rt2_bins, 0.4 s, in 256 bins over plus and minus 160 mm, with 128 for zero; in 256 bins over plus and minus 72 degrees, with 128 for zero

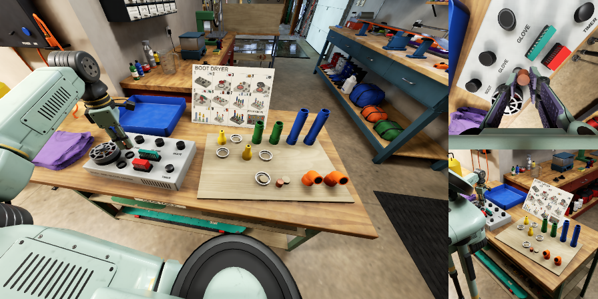R 572 429 149, 0 -1 -100, -84 -55 1, 23. Base. Camera 235 12 518, 69 11 -72, 16 -99 0

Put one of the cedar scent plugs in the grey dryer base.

0 129 141 104 128 128 128 222 128 128 128
